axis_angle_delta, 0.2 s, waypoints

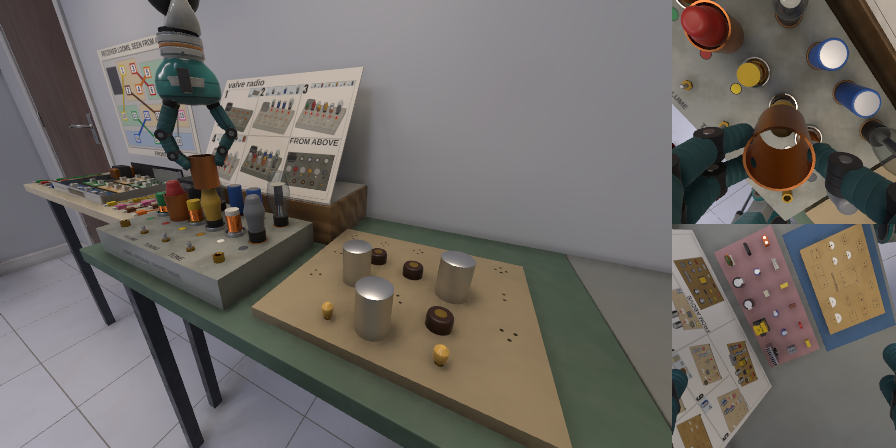R 297 -365 334, 0 1 -100, 0 100 1, 126, tips 0 -75 146, 12 74 147, -12 74 147. L 288 560 172, 0 3 -100, 93 -36 -1, 34, tips 0 24 144, 12 -28 146, -12 -26 146. Base. Head 49 23. Camera 169 70 237, 61 69 -39, 75 -66 0

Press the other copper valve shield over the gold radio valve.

right position: 0.0 0.0 0.0
left position: 0.0 0.0 -1.7; rotation: 0.90 0.41 -0.14 0.4; gripper: 2.0; thumb: 0.0 -3.1 -1.4; index: 0.0 2.8 -0.9; middle: 0.0 2.6 -0.9
